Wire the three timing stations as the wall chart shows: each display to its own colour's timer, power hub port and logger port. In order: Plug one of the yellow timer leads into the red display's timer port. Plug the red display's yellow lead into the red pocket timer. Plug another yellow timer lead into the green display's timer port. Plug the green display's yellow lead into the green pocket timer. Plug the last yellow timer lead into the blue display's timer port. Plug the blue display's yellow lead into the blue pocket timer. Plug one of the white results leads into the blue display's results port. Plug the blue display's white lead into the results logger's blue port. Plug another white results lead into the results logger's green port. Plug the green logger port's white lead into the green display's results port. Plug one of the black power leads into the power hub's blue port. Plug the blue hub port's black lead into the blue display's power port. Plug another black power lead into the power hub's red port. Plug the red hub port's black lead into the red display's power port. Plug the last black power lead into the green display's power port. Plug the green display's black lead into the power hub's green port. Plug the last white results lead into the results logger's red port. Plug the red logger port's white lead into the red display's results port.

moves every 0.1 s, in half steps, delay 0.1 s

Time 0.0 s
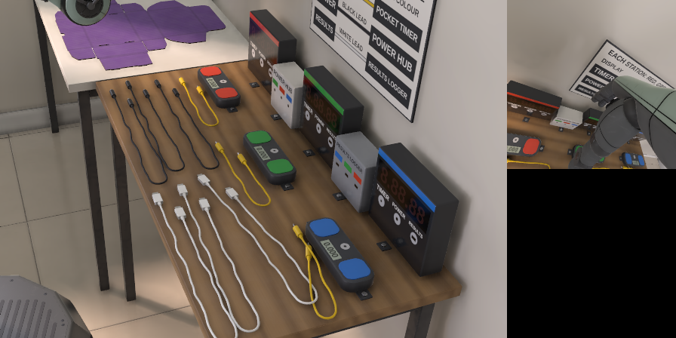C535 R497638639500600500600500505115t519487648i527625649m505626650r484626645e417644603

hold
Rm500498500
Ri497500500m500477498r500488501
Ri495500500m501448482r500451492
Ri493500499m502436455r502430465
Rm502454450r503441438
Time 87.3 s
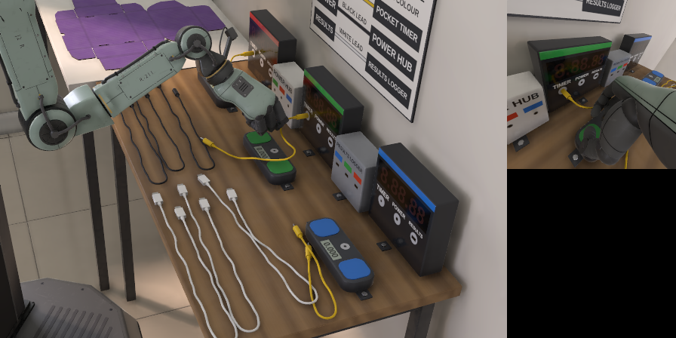C535 R512718602523591535584500445012t522534629i523576631m508553587r486548578e398696561

R451512482505446498500m500500502
R453510482504448500500t500502500m500500502r500500501
R455510483504448500500
R457510484504450500500
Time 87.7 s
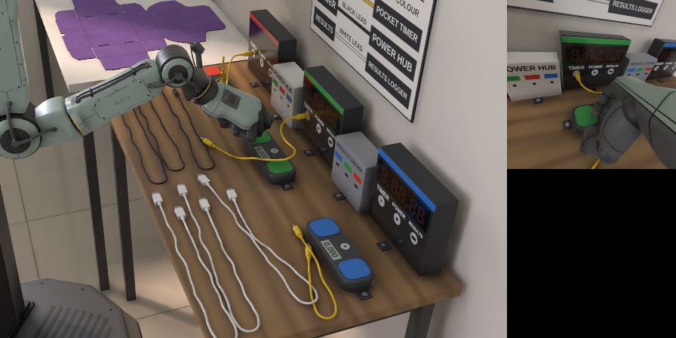C535 R501720598507590544599500484010t522536629i523577631m508553589r486548579e386696557

R457510484504450500500
R456510486504448501500
R452510484504446501500
R451510484504442501500
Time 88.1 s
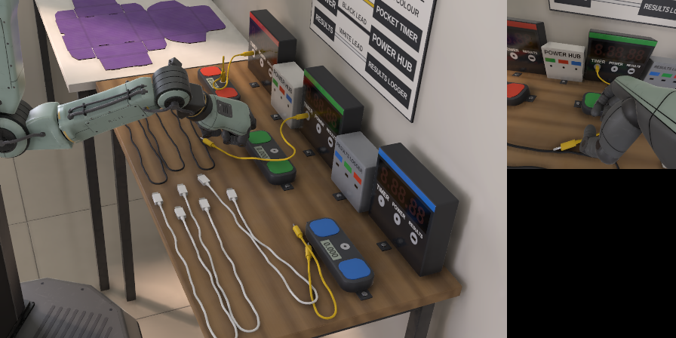C535 R490722595490588546597500523010t522536629i523577631m508553589r486548580e385696558

R458510486501450503500
R471508491501464503500
R485504494501480503500
hold
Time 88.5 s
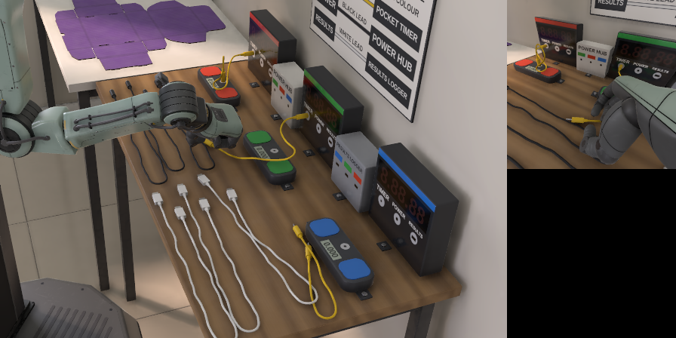C535 R483723593477588542587499549010t522536629i523577631m508553589r486548580e389696558

R498500499499498502500
hold
hold
R502496501
R502486501e502486501
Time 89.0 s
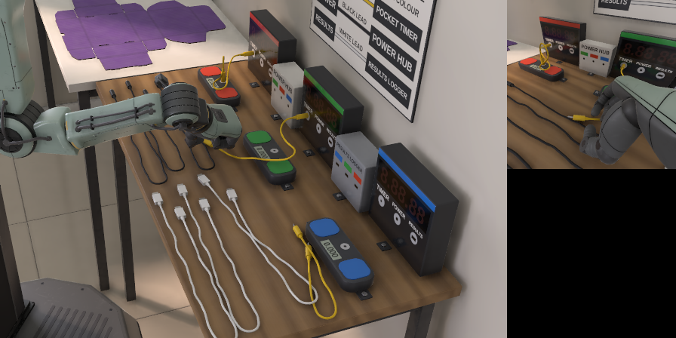C535 R482723593476588542587500550010t522536629i523577631m508553589r486548580e389696558

R500472500e500470500
R500460500e500460500
R500452500e503458499
R500450500e503458499
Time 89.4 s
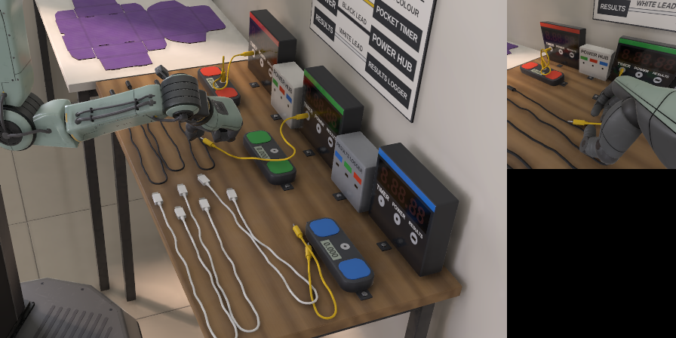C535 R483716593476588542587500550010t522536629i523577631m508553589r486548580e390689558

R500456500e502460501
R500460500e500460500
R500462500e500460500
R500462500e500460500
